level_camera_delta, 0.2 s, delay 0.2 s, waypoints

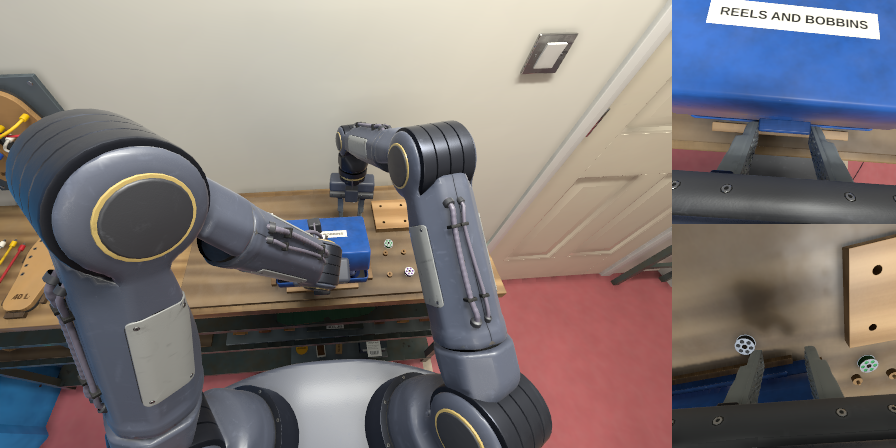R 39 649 513, -1 98 -19, 100 0 -6, 40. L -32 630 315, -2 93 37, 100 0 7, 49. Base. Head -4 53. Camera 716, 0 80 59, 100 0 0

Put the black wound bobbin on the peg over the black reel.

R452494494506505499500 L500500500499500501490 B500500500 E501500
